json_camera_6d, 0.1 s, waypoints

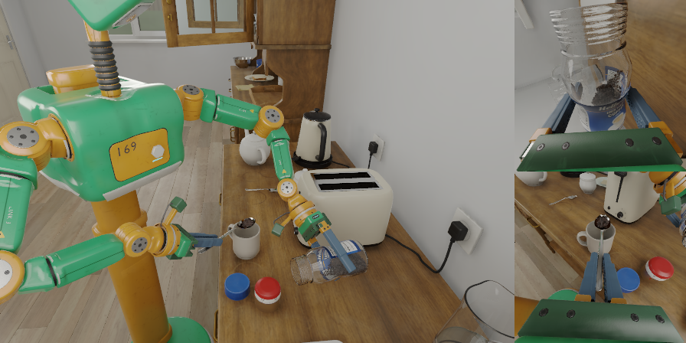R -107 173 750, 58 19 79, 71 36 -61, 10. L 192 226 675, 49 78 -39, -16 52 84, 73. Camera 1419, 1 -87 -49
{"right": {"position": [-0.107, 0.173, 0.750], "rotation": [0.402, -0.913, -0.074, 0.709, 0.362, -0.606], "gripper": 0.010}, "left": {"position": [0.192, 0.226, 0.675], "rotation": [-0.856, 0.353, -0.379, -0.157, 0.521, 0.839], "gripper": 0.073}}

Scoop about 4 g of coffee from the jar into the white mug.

{"right": {"position": [-0.105, 0.166, 0.748], "rotation": [0.526, -0.850, -0.007, 0.692, 0.433, -0.578], "gripper": 0.000}, "left": {"position": [0.192, 0.224, 0.675], "rotation": [-0.855, 0.360, -0.374, -0.147, 0.523, 0.840], "gripper": 0.064}}
